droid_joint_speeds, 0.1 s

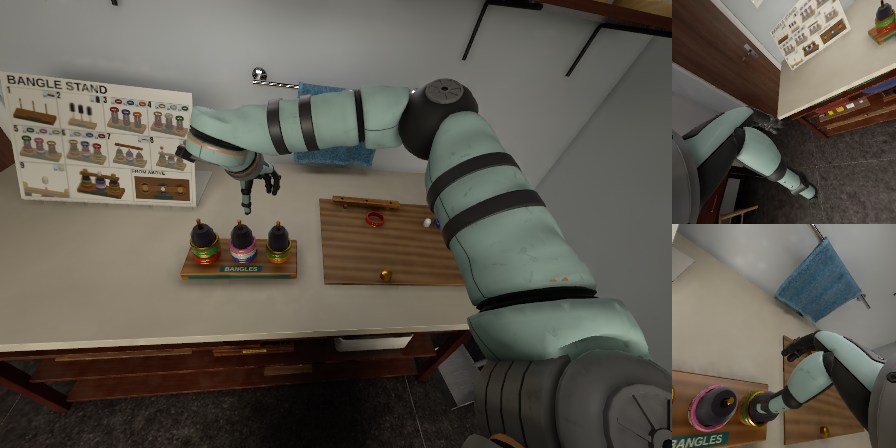R joints 116 55 -101 90 -139 109 -97, 616 -225 170, 1 0 -100, 51 -86 1, 68, tips 13 -1 104, 17 80 106, 4 80 105. L joints -24 84 79 131 134 -112 69, 337 400 306, 0 0 -100, -100 0 0, 81, tips 13 10 103, 18 -89 104, 3 -90 105. Torso joints 161. Base. Head -37 31. Camera 189 -53 520, 55 -51 -66, -58 -80 14

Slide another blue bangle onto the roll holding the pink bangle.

[0.02, 0.71, -0.09, 0.47, -0.04, -0.18, -0.12, 0.15, 0.000, 0.000, 0.000, 0.000, 0.000, 0.000, 0.000, 0.000, 0.000, 0.00, 0.00, 0.00, 0.00, 0.00, 0.00, 0.00, 0.00, 0.000, 0.000, 0.000, 0.000, 0.000, 0.000, 0.000, 0.000, 0.000, 0.000, 0.000, 0.000, 0.00, 0.00, 0.00]
